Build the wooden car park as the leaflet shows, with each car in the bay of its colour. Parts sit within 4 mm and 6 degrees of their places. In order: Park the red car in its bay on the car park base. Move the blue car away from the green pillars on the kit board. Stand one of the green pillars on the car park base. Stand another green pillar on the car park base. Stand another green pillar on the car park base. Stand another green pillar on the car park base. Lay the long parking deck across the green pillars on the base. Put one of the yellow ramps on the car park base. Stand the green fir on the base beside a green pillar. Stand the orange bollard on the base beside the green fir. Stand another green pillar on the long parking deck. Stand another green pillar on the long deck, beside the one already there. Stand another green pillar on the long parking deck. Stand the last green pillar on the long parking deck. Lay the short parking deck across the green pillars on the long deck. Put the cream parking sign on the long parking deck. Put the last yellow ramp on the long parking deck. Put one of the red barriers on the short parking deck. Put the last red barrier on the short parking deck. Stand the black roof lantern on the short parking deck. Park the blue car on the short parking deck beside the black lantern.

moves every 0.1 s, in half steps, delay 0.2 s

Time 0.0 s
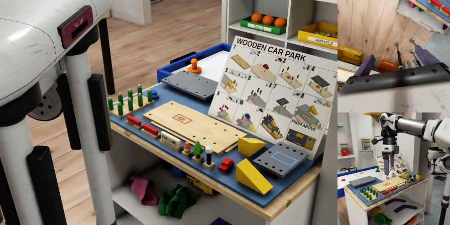C529 R395606549500600499599500484110e339572482

hold
R506502497498496502500
R515506492497490504500
R531512486493484507500e511482523
R546516478487474512500e510488549
R555518475486468514500e510496569
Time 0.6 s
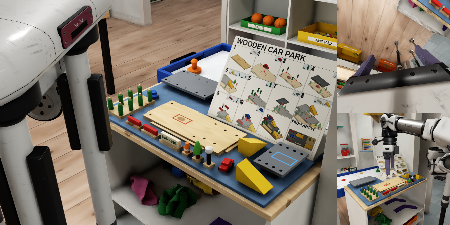C529 R397607548498600498599502489110e340570483

R557520473486468514500e515500577
R557520473486468514500e518502578
R559520471484466514500e524502582
R559518473484466514500e528500579
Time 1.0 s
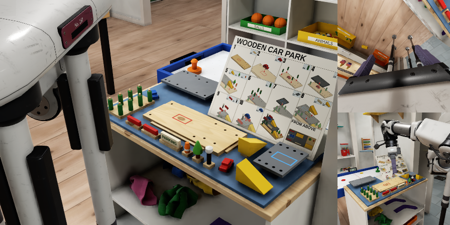C529 R408611542490599486599512510110e342569495

R559520473486466514500e536484564
R559518473486466514500e539480560
R561518470486466514500e540486562
R561518472486466514500e540498566
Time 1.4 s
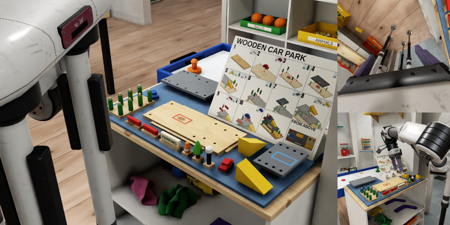C529 R421615537484595472592525532110e348567511

R561520472486466514500e539514570
R561518472486466514500e539526572
R561518472486466514500e540522564
R561518472486466514500e539522560
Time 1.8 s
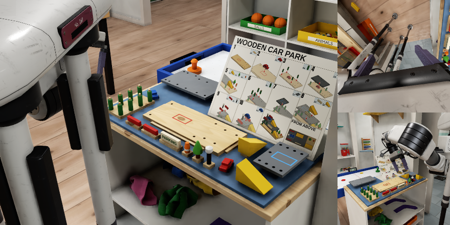C529 R434619531483589458578538549110e357567525

R561518472485466512500e539524554
R559516475485466512500e534530550
R556514477486466514500e535522540
R554514477486466514500e533524536
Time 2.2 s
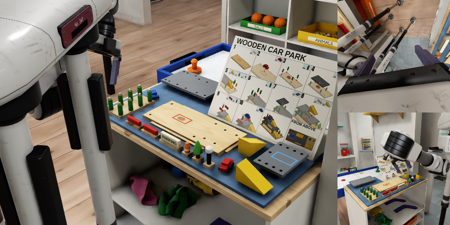C529 R445622526485583447562550560110e365571538

R554514477486466514500e528530535
R556514477485466512500e528520529
R556514477486466514500e529506523
R556512479486466514500e528496517
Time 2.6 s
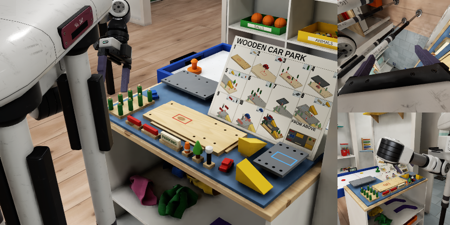C529 R456625521491576435540562567110e372577547

R556512479486466514500
R556514479488466514500e523516519
R556514479488466514500e519536524
R558514479485466512500
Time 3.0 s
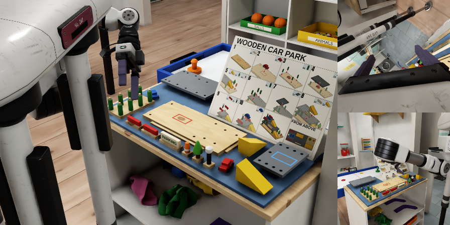C529 R470628516502567426513574566110e379577551

R558514481485466512500
R556514481486466514500
R556514481488466514500
R558514479488466514500
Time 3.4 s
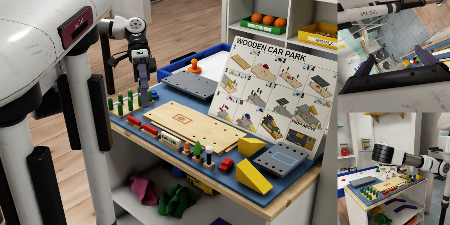C529 R482631512514560421490580559110e384582555

R558514481486466514500
R556514481486466514500
R556514483486466514500
R556514481488466514500
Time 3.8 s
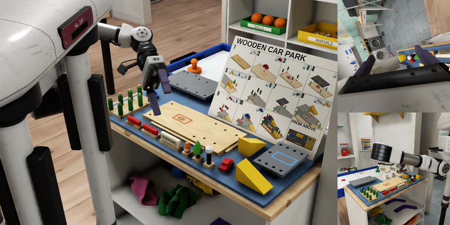C529 R494634507527554420468583545110e389582558

R556514483488466514500
R556514483486466514500
R558516483486464514500
R558516483488464514500
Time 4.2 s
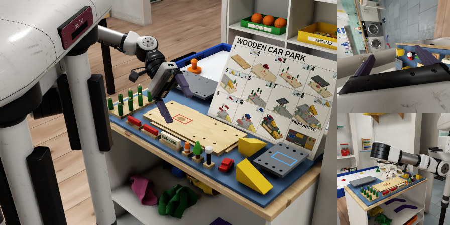C529 R506637504541550424450583527110e395582560

R556516483488466514500
R551514488486466514500
R543512491486466514500
R534510494488466514500
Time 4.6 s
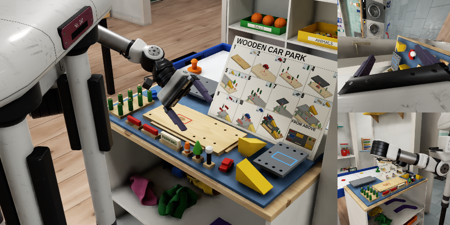C529 R518641500554547431438578504110e404580562

R526506495488466516500
R522506497488466516500
R522508495488466516500
R522508497488466516500
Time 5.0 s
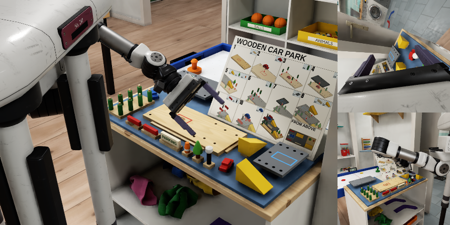C529 R524643499564547440432571484110e409576562

R522506497488466516500
R522508497488466516500
R522508497488466516500
R520508498488466516500
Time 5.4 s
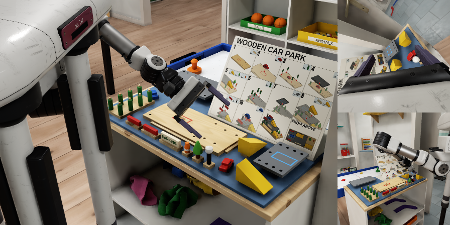C529 R529644499573551454432559458110e415570560

R520508498488468514500e537484493
R520508498488468514500e536494498
R520508498488466516500e536502500
R520508498488466516500e534510502
